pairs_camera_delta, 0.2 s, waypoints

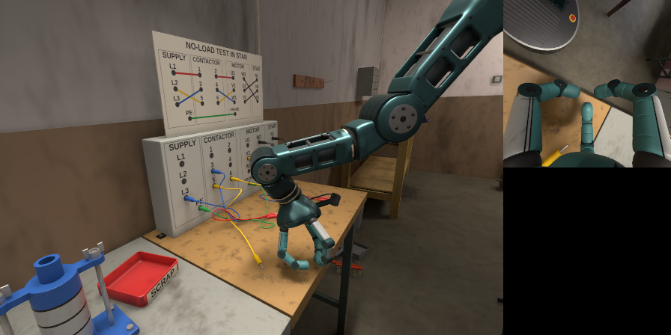R 138 211 501, 31 93 -21, -54 -1 -84, 25, tips 0 -21 137, 18 10 136, -18 10 137. Base. Camera 381, -4 -96 -27

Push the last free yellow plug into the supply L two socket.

position x=+0 y=+0 z=+0 grip=-1 thumb thumb_x=+0 thumb_y=-1 thumb_z=+0 index index_x=+0 index_y=+0 index_z=+0 middle middle_x=+0 middle_y=+0 middle_z=+0 | base forward=+15 left=+0 turn_left=+0.0
